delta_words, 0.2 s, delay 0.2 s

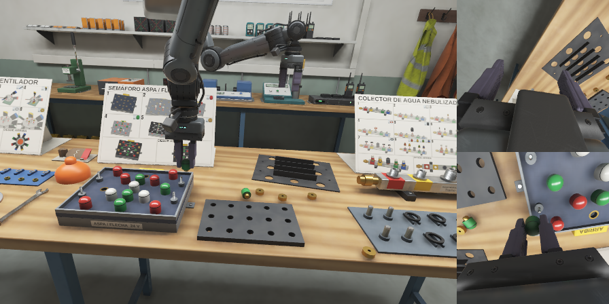R -105 290 620, 0 100 0, -100 0 5, 24. L 255 128 1056, 0 100 0, 31 0 -95, 94. Base. Camera 399, 2 38 93, 100 -4 0

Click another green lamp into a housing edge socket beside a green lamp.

R left 90 down 4 away 29 tipaway 0 close 23 L right 0 B500500500
